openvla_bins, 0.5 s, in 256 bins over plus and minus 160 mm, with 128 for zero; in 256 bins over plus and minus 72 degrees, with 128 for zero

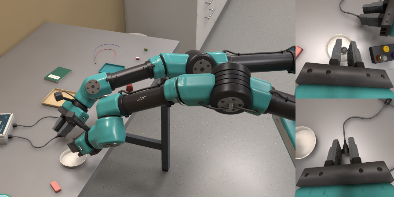R -307 113 1526, -60 79 -9, -70 -47 53, 20. L -236 150 1415, -67 26 70, 52 -50 69, 17. Camera 1000, -3 -82 -57

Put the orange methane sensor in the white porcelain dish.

128 135 133 130 127 128 89 128 129 128 128 128 128 0
